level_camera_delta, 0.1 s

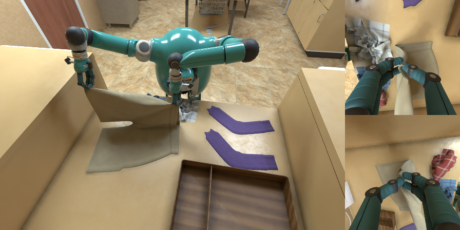R -440 560 665, -14 97 -19, 19 21 96, 0, tips 0 -5 142, 12 7 145, -12 6 145. L -13 676 644, -2 99 -11, -18 -12 -98, 0, tips 0 7 143, 12 -6 144, -12 -7 145. Base. Camera 878, -4 77 64, 100 5 0

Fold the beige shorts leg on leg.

R499506491499500500500t500516491i500486493m500486494 L500503496t500484491i500512494m500513494 B500500500
